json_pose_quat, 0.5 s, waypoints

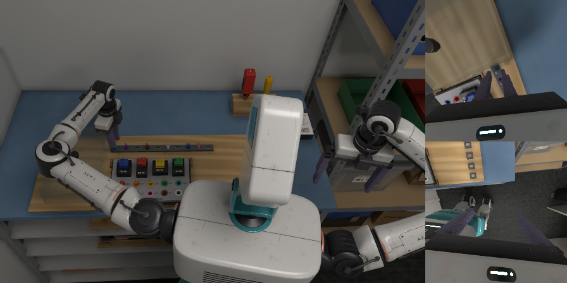R 240 -240 1213, 0 0 -100, 0 -100 0, 128. L 457 509 925, 0 0 -100, 100 -3 0, 27. Base. Camera -352 70 2030, 62 5 -78, 16 -98 7
{"right": {"position": [0.240, -0.240, 1.213], "rotation": [0.001, -1.000, 0.000, 0.000], "gripper": 0.128}, "left": {"position": [0.457, 0.509, 0.925], "rotation": [0.001, -0.718, -0.696, -0.002], "gripper": 0.027}, "base": [0.000, 0.000, 0.000]}

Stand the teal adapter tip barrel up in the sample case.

{"left": {"position": [0.458, 0.508, 0.897]}}
